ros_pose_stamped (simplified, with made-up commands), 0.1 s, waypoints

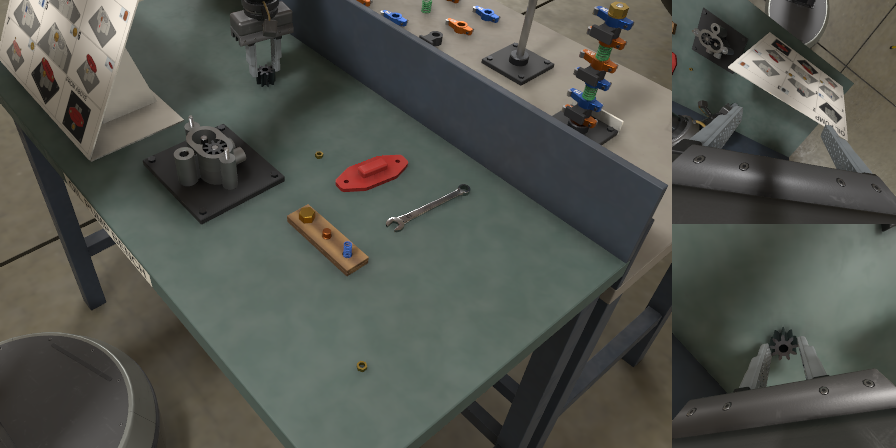R 654 -231 37, 0 0 -100, -86 51 -1, 38. L 458 -8 447, 0 0 -100, 0 100 0, 110. Base. Camera -300 -933 803, 61 34 -72, 50 -86 2
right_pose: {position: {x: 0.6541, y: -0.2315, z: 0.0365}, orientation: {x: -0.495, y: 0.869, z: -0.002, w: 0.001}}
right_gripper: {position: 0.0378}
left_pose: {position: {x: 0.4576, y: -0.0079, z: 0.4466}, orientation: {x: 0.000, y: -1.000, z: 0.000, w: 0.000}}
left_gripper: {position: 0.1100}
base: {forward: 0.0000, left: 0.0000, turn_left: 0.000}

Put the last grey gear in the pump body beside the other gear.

right_pose: {position: {x: 0.6232, y: -0.2380, z: 0.0665}, orientation: {x: -0.498, y: 0.867, z: -0.002, w: 0.003}}
right_gripper: {position: 0.0278}
left_pose: {position: {x: 0.4576, y: -0.0075, z: 0.4468}, orientation: {x: 0.000, y: -1.000, z: 0.000, w: 0.000}}
base: {forward: 0.0001, left: 0.0000, turn_left: 0.000}
